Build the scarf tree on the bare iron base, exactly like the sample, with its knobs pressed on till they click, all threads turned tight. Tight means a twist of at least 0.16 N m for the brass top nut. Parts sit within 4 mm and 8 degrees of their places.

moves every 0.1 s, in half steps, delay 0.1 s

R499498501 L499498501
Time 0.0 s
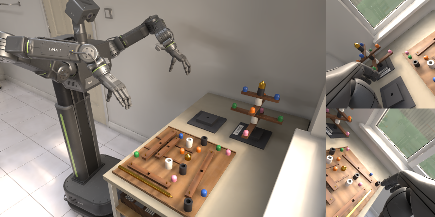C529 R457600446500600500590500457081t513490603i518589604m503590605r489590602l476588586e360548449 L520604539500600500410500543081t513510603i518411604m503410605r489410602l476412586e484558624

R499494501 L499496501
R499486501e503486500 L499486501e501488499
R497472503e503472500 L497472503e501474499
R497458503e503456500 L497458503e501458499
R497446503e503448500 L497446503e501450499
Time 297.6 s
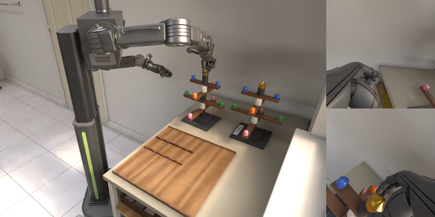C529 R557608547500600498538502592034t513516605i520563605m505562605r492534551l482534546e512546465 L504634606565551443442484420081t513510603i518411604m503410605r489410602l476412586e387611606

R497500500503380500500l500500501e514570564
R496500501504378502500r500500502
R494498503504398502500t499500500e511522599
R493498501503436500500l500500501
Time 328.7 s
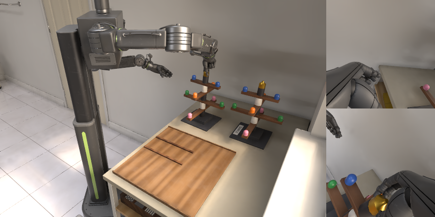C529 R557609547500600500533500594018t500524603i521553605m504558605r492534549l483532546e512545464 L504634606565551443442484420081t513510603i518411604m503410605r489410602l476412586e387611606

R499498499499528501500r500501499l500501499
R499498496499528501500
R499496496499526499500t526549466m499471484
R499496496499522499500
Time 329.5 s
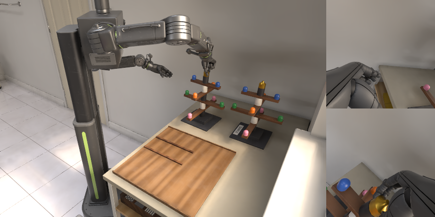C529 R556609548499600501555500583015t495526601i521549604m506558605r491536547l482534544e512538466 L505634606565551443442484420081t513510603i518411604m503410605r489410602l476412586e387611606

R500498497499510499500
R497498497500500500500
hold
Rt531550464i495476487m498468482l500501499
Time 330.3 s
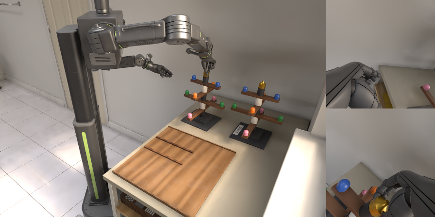C529 R556609548499600501557500583015t494526601i521549604m506557605r491536547l481535543e512538466 L504634606565551443442484420081t513510603i518411604m503410605r489410602l476412586e387611606

R500498497499490499500t501500500i500500499m500499500
R502498496499482499500t500499500i500501500m500501500
R502498496497476500500t501499500i500502500m501501500
R500498497497472500500t501499500i500502500m500502500
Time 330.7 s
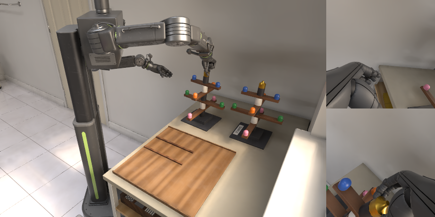C529 R557609547500600500549500587020t493523601i521551605m506559606r491536547l481535543e512540465 L505634606565551443442484420081t513510603i518411604m503410605r489410602l476412586e387611606

R500498497499472499500t501498500i500503500m500503500
R499480499499478499500t510491501i499510500m500508499r500500501l501498502
R497452497t515485502i499517500m500512499r500498505l500499502
R488424487500500500500t515486503i498521500m500513500r500499504l500499504e488456478
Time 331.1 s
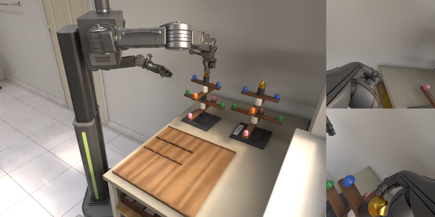C529 R557606547500600499537501593036t501515602i521561605m506567605r491536548l482534544e512543464 L505634606565551443442484420081t513510603i518411604m503410605r489410602l476412586e387611606

R474408467500512500500t510492502i499511500m499507500r500498506l500499503e477434458
R461410447500524500500t505498501i499503500m499501500l501498503e465422440
R447428429500532500500t503501500m500497500r500499504l501499503e453424426
R444446426500534500500t502501500m500497500l501500503
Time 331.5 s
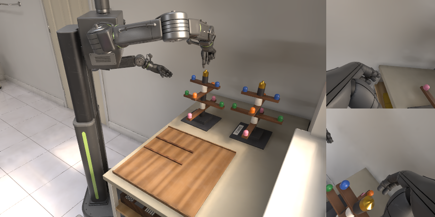C529 R553593541501600499544500590052t511507604i520572605m505573605r491534553l482533547e509534459 L505634606565551443442484420081t513510603i518411604m503410605r489410602l476412586e387611606

R450462435501530501500
R464476457501520501500
hold
R493496493499504501500
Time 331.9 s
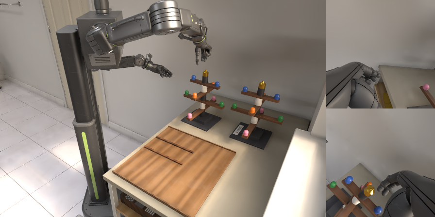C529 R545586531501600500558500581050t512508604i520571605m505571605r491534555l482533550e501525447 L504634606565551443442485420081t513510603i518411604m503410605r489410602l476412586e387611606

hold
hold
hold
hold
hold
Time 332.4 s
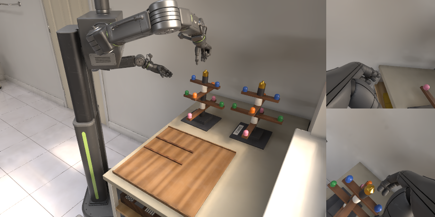C529 R545586531500600499559500581050t512508604i520571605m505571605r491534555l482533550e500524447 L505634606565551443442484420081t513510603i518411604m503410605r489410602l476412586e387611606

hold
R497500500
hold
hold
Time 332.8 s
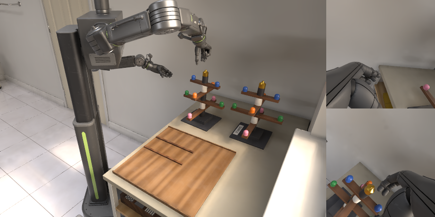C529 R545586531500600499559500581050t512508604i520571605m505571605r491534555l482533550e500524447 L505634606565551443442484420081t513510603i518411604m503410605r489410602l476412586e387611606

hold
hold
hold
hold
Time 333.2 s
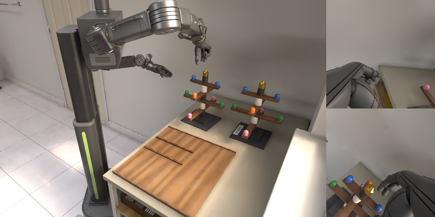C529 R545587531500600499559500581050t512508604i520571605m505571605r491534555l482533550e500524447 L505634606565551443442484420081t513510603i518411604m503410605r489410602l476412586e387611606

done
